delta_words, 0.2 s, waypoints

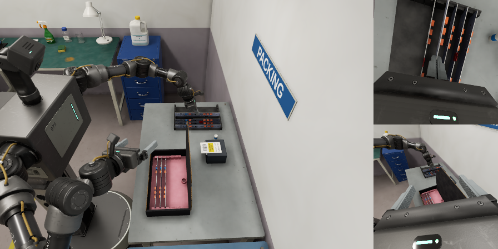R -152 606 501, 38 34 86, 92 -27 -29, 110. L 90 1025 1113, 42 91 1, 2 0 -100, 0. Base. Camera 1086, 1 71 70, 100 -2 0

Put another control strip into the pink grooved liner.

R left 1 near 1 L left 15 up 40 near 8 cw 3 B500500500
